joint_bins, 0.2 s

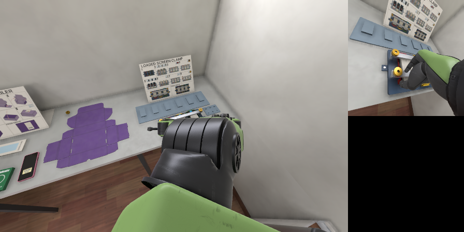R joints -28 42 106 -78 100, 280 -467 68, 0 0 -100, 18 -98 0, 17, tips 16 25 124, 15 69 125, 6 43 74, -10 40 66. Torso joints 855. Base. Head -68 53. Camera 78 -70 803, 23 -56 -79, -93 -37 0

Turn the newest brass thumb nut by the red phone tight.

132 129 123 128 125 43 128 128 128 128 128 128 128 128 128 128 128 128 128 128 128 128 128 128
